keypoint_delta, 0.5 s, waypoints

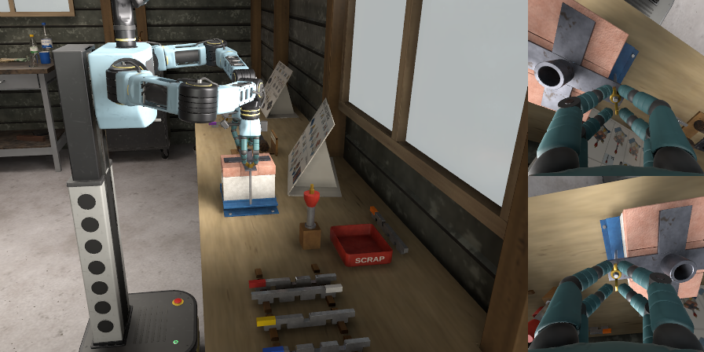R -43 493 1375, -1 100 0, -1 0 100, 6, tips 19 -12 131, 19 10 131, -19 11 131, -19 -12 131. L -69 493 1549, -1 100 1, -58 -1 82, 6, tips 19 10 131, 19 -12 131, -19 -12 131, -19 12 131. Base. Camera 677, 0 37 93, 100 0 0

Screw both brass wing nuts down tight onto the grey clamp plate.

R499507500483500517519500485t500506499i500491497m500492498r500508498 L499506500528501498478501503t500494500i500499500m500507501r500501500 B500500500
